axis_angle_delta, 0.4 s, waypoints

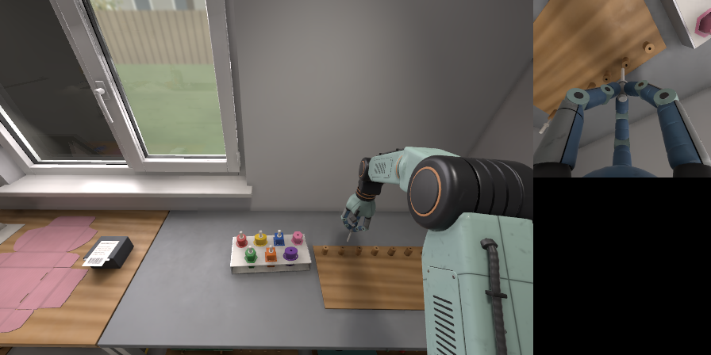R 575 -91 210, -1 1 -100, 91 41 0, 7, tips 0 -11 146, 10 6 146, -11 6 146. Base. Camera 57 213 799, 81 3 -58, 4 -100 0

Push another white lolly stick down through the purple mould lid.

position: -2.4 14.6 0.9; rotation: 0.85 0.52 0.04 0.3; gripper: 0.0; thumb: 0.0 0.7 -0.3; index: -0.9 -0.5 -0.5; middle: 0.9 -0.5 -0.5
base: 0.0 0.0 0.0
